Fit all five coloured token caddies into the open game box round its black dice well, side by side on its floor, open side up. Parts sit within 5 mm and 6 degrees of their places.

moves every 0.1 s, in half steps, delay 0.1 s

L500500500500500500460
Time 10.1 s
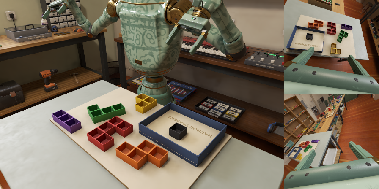C528 R371532560479541411408523533110e409569637 L535549440442573463437490577110e610565481

L495504487500500500460
L485510469500498500460
L474516446499498498460
L466520425499496498463
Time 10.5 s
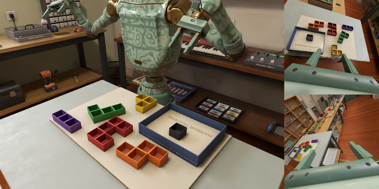C528 R371532560479542411408523533110e409570637 L532551434443573463437490577034e608565478

L460526412499496498500
L456528408497496499500
L453530405497496497500
L451530405497494497500e469472450
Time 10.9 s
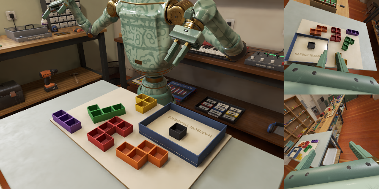C528 R371532560479542412408523533110e409570637 L522558411446575460434492574028e603559467

L452530407e465474451
L450532408497496499500e455480451
L450536408497494497500e436502454
L449538411497492497500e419526459
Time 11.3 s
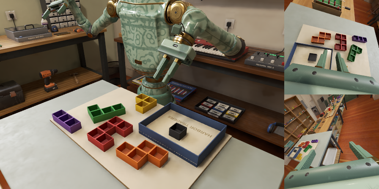C528 R371532560479542412408523533110e409569637 L513565393449575458431494572028e593556457

L446544414497492497500e408536464
L443550417496492495500e402536470
L444558425496492495500e403532479
R501498502 L446566435498492494500
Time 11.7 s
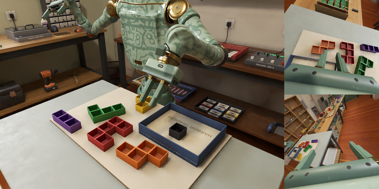C528 R371532560479542412408523533110e409570637 L502576375454576454427497568028e572563450

L453572448498492494500
L462574459497492497500
L471564471497494499500
L483548483
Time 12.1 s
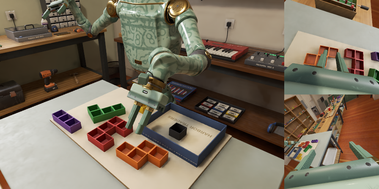C528 R371532560479542412408523533110e409569637 L493591365459577451423499564028e558566449

L492532490
L497518497
L499508498
L500502500
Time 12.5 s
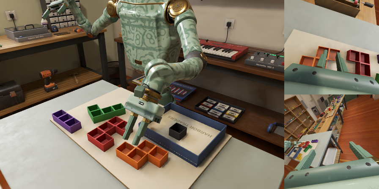C528 R371532560479542412408523533110e409569637 L492596364459577451423500564028e556567449

hold
hold
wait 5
L502512495499498498500
L503526486
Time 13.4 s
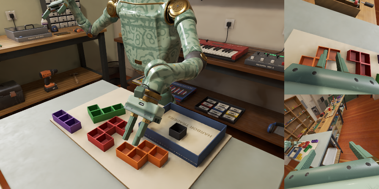C528 R371532560479542411408523533110e409569637 L492597363460577450423500563028e556567449

L500534485499498498500
L496536491
L498528494
L499516496
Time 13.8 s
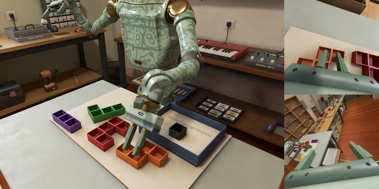C528 R371532560479542412408523533110e409570637 L492604361461577450422501563028e552568450

hold
hold
hold
L501500502500500500472
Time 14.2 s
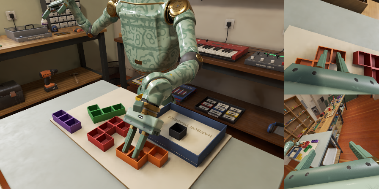C528 R371532560479542411408523533110e409569637 L492605360461577450422501563028e552568450

hold
hold
hold
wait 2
L502474499
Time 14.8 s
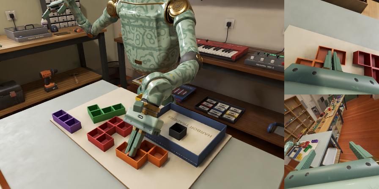C528 R371532560479542411408523533110e409569637 L492605361461577450422501563004e552568450

L502448499
L506424500500494500500
L515414500500488500500
L530432499500476500500
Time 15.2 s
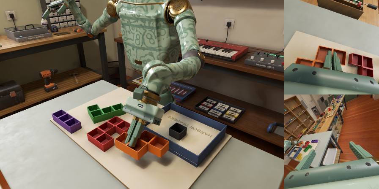C528 R371532560479542411408523533110e409569637 L493591361463577448419501559004e554564448

L542456498500466500500e515500500
L549480500500462500500e515508505
L548494500500462500500
L548498500500462500500
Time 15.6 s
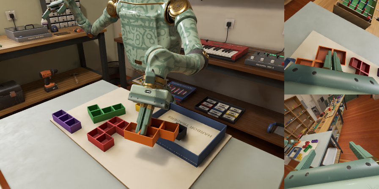C528 R371532560479542411408523533110e409569637 L503585361478577440406500535004e558565448

L548500502502462499500
L548500502502462499500
L548500502500462500500
L549500504500462500500
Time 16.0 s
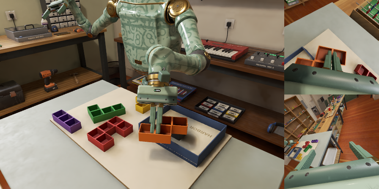C528 R371532560479542412408523533110e409569637 L513585361495577436400500507004e560566449

L549500504500462500500
L547500505502462499500
L547500505502462499500
L547500505499462498500
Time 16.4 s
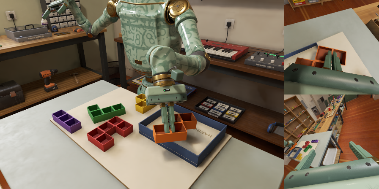C528 R371532560479542412408523533110e409569637 L524586362513577438402500479004e559567450

L548500507499462498500
L548500507502462499500
L546500507502462499500
L546500507500462500500
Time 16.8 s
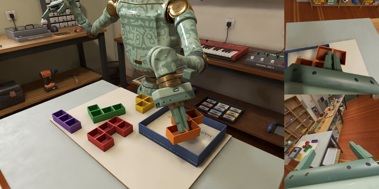C528 R371532560479542412408523533110e409569637 L534586363530577444412500452004e557568450

L546502507500464500500
L543506506500466500500
L537512507499470498500
L526518507499478498500
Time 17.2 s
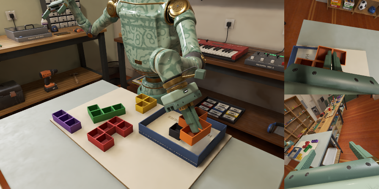C528 R371532560479542412408523533110e409569637 L544588365545577454429499430004e554568450

L517522504502486499500
L507518501
L503512501500498500500
L501506502
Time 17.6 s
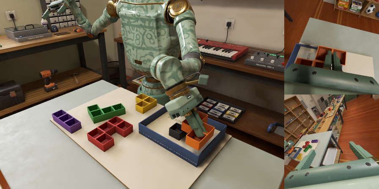C528 R371532560479542412408523533110e409569637 L545591365547577456432500427004e554569450

hold
hold
L500500500
L500504500
L499506498497500499500
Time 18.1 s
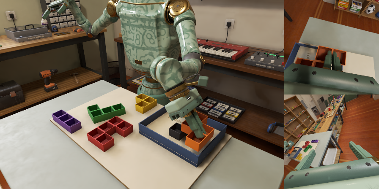C528 R371532560479542411408523533110e409569637 L545592365547577456432500427004e554569450

L502508499
L502508499
L500508500
L499510503
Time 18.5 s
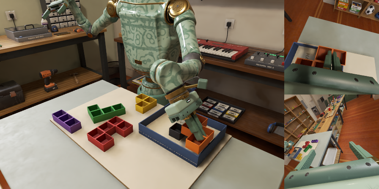C528 R371532560479542411408523533110e409569637 L545594364547576455432499427004e554569451

L499510503
L500510500
L500510500
L500510500
